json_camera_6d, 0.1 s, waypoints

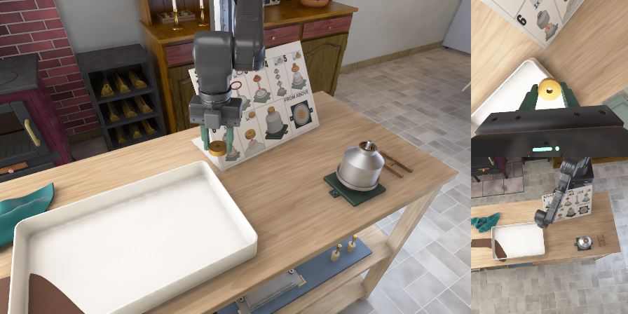R -42 -28 683, 0 77 64, 99 10 -12, 45. Base. Camera 574, 0 -77 -64
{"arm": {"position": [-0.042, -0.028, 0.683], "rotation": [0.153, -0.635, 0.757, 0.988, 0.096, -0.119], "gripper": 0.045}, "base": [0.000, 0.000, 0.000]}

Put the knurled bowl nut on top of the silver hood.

{"arm": {"position": [0.017, -0.037, 0.682], "rotation": [-0.061, -0.643, 0.764, 0.998, -0.040, 0.046], "gripper": 0.035}, "base": [0.000, -0.001, 0.001]}
